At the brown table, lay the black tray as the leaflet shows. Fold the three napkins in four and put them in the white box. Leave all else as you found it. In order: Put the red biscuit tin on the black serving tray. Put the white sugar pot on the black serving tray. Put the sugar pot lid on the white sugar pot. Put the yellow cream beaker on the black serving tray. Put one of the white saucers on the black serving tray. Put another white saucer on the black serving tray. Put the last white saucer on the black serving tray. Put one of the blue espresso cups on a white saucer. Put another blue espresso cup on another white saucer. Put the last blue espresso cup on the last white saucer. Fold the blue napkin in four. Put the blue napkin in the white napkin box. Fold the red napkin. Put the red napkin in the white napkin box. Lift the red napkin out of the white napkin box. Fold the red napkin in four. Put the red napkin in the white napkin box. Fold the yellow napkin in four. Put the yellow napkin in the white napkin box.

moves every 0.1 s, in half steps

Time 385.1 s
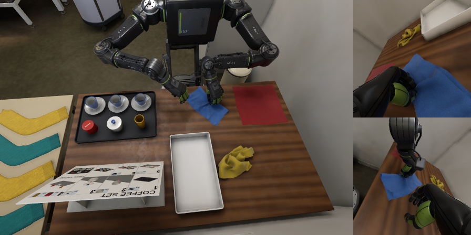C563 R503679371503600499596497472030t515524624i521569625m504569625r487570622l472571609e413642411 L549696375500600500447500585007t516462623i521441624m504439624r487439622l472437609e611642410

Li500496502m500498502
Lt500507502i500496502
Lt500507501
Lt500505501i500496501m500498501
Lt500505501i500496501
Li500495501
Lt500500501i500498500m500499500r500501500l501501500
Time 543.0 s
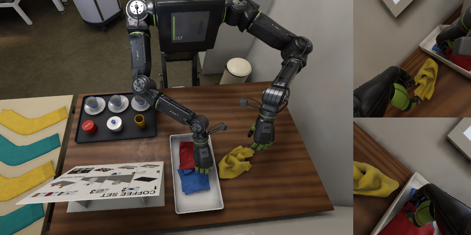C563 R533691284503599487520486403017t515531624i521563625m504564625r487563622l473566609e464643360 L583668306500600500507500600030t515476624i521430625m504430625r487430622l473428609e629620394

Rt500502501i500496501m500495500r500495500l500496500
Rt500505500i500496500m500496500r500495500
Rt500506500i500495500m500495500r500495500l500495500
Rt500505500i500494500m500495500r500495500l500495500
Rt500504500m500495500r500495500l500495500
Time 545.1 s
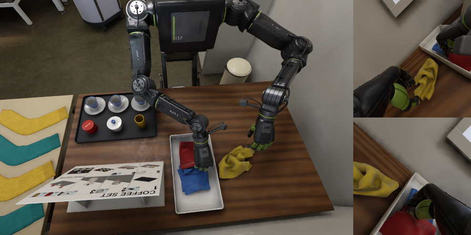C563 R533690285503599486520486403000t515540626i523551626m503550625r487547622l472549609e464643360 L583668306500600500507500600030t515476624i521430625m504430625r487430622l473428609e629620394

R497482503
R496478506
R496474506
R496474506
R498474507
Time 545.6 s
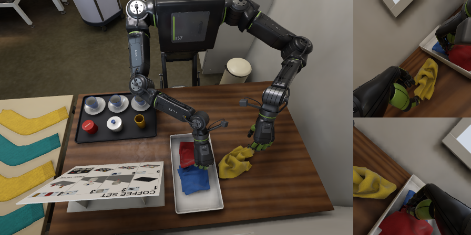C563 R533685286503599486520486403000t515540626i523551626m503550625r487547622l472549609e462641359 L583668306500600500507500600030t515476624i521430625m504430625r487430622l473428609e629620394

R498474505e497484493
R496472506
R496476506
R498480505
R497484503
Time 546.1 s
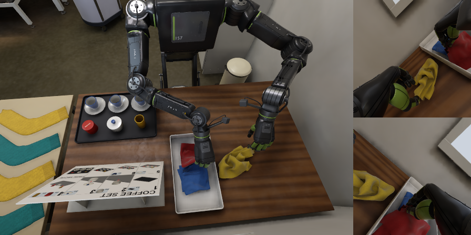C563 R532679287503599486520486403000t515540626i523551626m503550625r487547622l472549609e460639358 L583668306500600500507500600030t515476624i521430625m504430625r487430622l473428609e629620394

R497490503
R499494503
hold
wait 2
R497496503
R496490506
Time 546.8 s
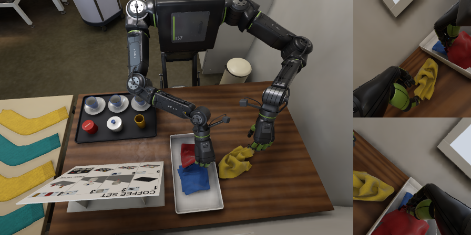C563 R532678287503599486520486403000t515540626i523551626m503550625r487547622l472549609e460638358 L583668306500600500507500600030t515476624i521430625m504430625r487430622l473428609e629620394

R493484509498498501500
R493478514497498499500
R490472519497498499500
R489468521496498500500
R490462523495496498500
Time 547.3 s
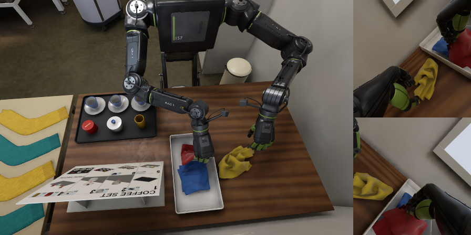C563 R531673290503599484522484404000t515540626i523551626m503550625r487547622l472549609e456638357 L583668306500600500507500600030t515476624i521430625m504430625r487430622l473428609e629620394

R489458526495496498500
R487456527496496500500
R487456527496496500500
R489458526496496500500e480488497
R489456526495498498500e480486497
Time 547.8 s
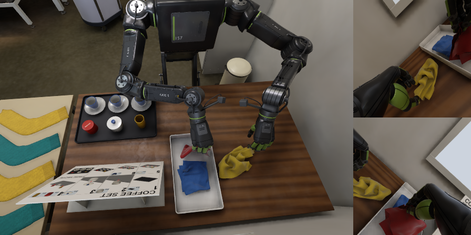C563 R528660297505598479525478406000t515540626i523551626m503550625r487547622l472549609e449636357 L583668306500600500507500600030t515476624i521430625m504430625r487430622l473428609e629621394

R489456526493498498500e480486497
R489454526493496498500
R489454526490496497500
R488452524490498495500
R490452523490498495500
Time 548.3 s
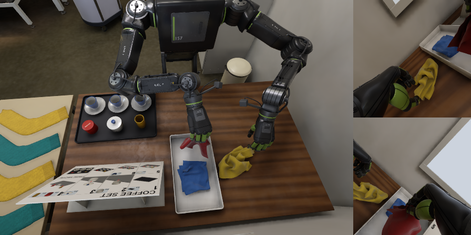C563 R526648303509595471527470409000t515540626i523551626m503550625r487547622l472549609e443633357 L583668306500600500507500600030t515476624i521430625m504430625r487430622l473428609e629621394

R490452523488496498500
R490452523488496496500
R490452523488498496500
R489452521488498496500
R490452523488496496500e485482500
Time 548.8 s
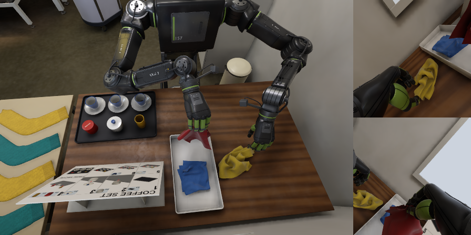C563 R524635309513591460528458414000t515540626i523551626m503550625r487547622l472549609e439630357 L583668306500600500507500600030t515476624i521430625m504430625r487430622l473428609e629621394

R490454523488496496500e485482500
R490454523488498496500e485486500
R491458525490498495500
R491460525490496495500
R489464526488496496500
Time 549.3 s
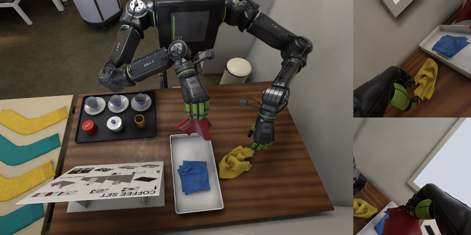C563 R522623315518585451529448420000t515540626i523550626m503549625r487547622l472549609e436626357 L583668306500600500507500600030t515476624i521430625m504430625r487430622l473428609e629620394

R489468528488498496500
R492472529490498495500
R492474529492498497500
R491476527492498497500
R492480524492498497500
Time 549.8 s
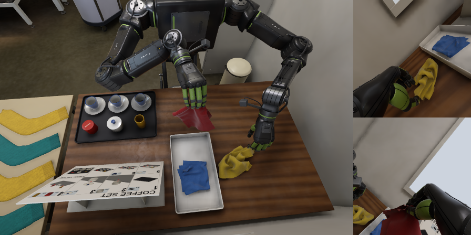C563 R520616321521580444529440425000t515540626i523550626m503549625r487547622l472549609e434625357 L583668306500600500507500600030t515476624i521430625m504430625r487430622l473428609e629620394

R494484522495498498500
R494486517496498500500
R496490512
R497494510497500499500
hold
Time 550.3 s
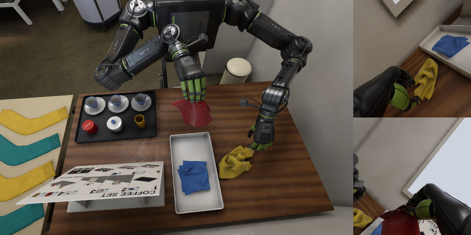C563 R519612325523577441529436429000t515540626i523550626m503549625r487547622l472549609e433624357 L583668306500600500507500600030t515476624i521430625m504430625r487430622l473428609e629620394

L499498503
hold
hold
hold
hold
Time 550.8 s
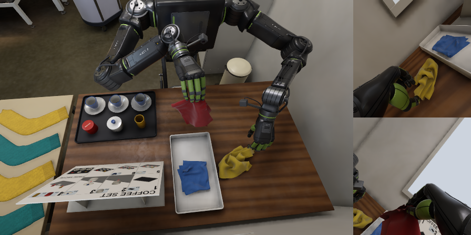C563 R519613325524577440529436429000t515540626i523550626m503549625r487547622l472549609e433624357 L583668306500600500507500600030t515476624i521430625m504430625r487430622l473428609e629620394

hold
hold
R499496503
hold
hold
hold
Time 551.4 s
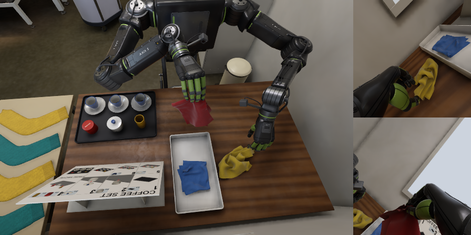C563 R519612325524577440529436429000t515540626i523550626m503549625r487547622l472549609e433624357 L583668307500600500507500600030t515476624i521430625m504430625r487430622l473428609e629620394

R494498502 L491498499497502499500
R492498501 L481500495496504500500
R487498501500502500500 L468502489492506501500
R483496500500504500500 L457504483489510500500
R481496501499504498500 L446506478486512501500
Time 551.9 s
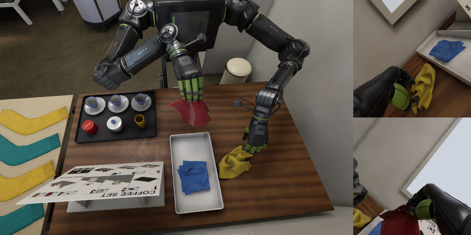C563 R516612325523577440527436428000t515540626i523550626m503549625r487547622l472549609e432624358 L575669303499600493514507599030t515476624i521430625m504430625r487430622l473428609e626622392

R479496502499504498500e483494505 L438508475484514502500
R478498500500504500500 L436508474484516504500
R478498500500504500500 L436508474484516504500
R478496500500506500500 L438508473483514505500e470516478
R478496500500506500500 L438510475483514505500e470516479
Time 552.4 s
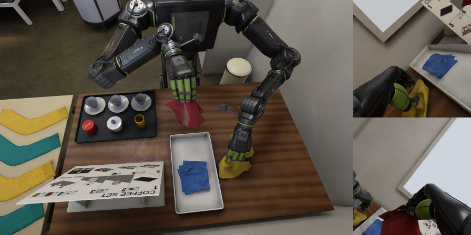C563 R511612324520577439524436427000t515540626i523550626m503549625r487547622l472549609e427623359 L557672294494597479527522594030t515476624i521430625m504430625r487430622l473428609e619628385

R478496500500504500500 L438508475483514505500
R479498502500504500500 L440510474484514504500
R481496501500504500500 L443512475487510505500
R485496500500504500500 L446514476487508505500
R489496500 L450516477489506504500
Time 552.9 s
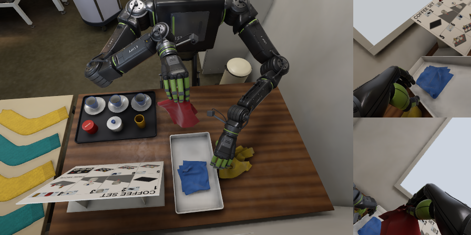C563 R506611324518577438521436426000t515540626i523550626m503549625r487547622l472549609e424623361 L541676286487594467535535587030t515476624i521430625m504430625r487430622l473428609e609634380

R493498503 L452518476491504504500
R497498503 L454520477493502503500
L455520479493502503500
L455518479493502503500
L455520479493502503500
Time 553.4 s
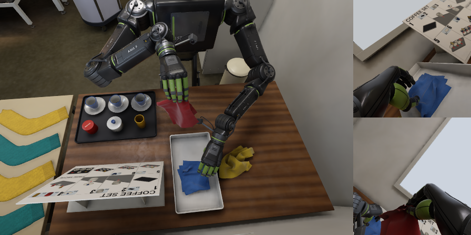C563 R505611324518577438521436426000t515540626i523550626m503549625r487547622l472549609e423623361 L529682279483591462537542583030t515476624i521430625m504430625r487430622l473428609e596640376

L460520481493502503500
L468520485
L477518490496500501500
L484516493496500501500
L494516496
